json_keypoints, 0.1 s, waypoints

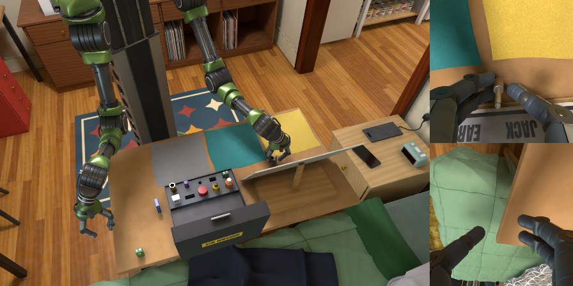R 520 -551 86, 31 -3 -95, 9 100 0, 41, tips 0 -30 146, 12 29 147, -12 29 147. L 687 207 31, 0 0 -100, 56 83 0, 16, tips 0 16 145, 12 -17 146, -12 -17 146. Base. Camera 1204 -511 1198, -51 38 -77, 63 78 -4
{"right": {"points": [483.0, -547.2, 199.8, 517.7, -581.2, 85.9, 523.0, -520.1, 85.8], "thumb": [0.0, -29.6, 145.7], "index": [11.5, 28.7, 147.0], "middle": [-11.5, 29.0, 146.8]}, "left": {"points": [687.3, 206.4, 151.1, 696.9, 221.4, 31.1, 676.9, 191.7, 31.1], "thumb": [0.0, 15.9, 144.6], "index": [11.5, -16.9, 146.4], "middle": [-11.5, -17.1, 146.1]}, "base": [0.0, 0.0, 0.000]}

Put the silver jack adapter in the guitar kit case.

{"right": {"points": [483.3, -546.8, 200.0, 518.2, -580.7, 86.2, 523.5, -520.1, 86.0], "thumb": [0.0, -29.4, 145.7], "index": [11.5, 29.0, 147.0], "middle": [-11.5, 29.2, 146.8]}, "left": {"points": [687.1, 207.6, 150.8, 696.7, 221.7, 30.7, 677.4, 192.2, 30.9], "thumb": [0.0, 17.1, 145.4], "index": [11.5, -16.3, 146.4], "middle": [-11.5, -16.6, 146.2]}}
